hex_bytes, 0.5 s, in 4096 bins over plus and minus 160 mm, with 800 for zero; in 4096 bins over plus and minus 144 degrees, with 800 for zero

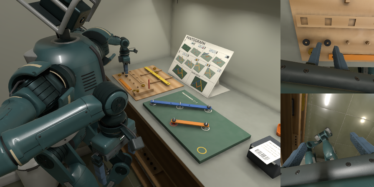R -73 445 376, -1 100 0, -58 0 -82, 110. L -121 619 1339, 0 100 0, 28 0 -96, 30. Base. Camera 676, -2 52 86, 100 3 0

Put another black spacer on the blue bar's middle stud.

80080080080080080000080F7FF8DF800800800BA7800800800
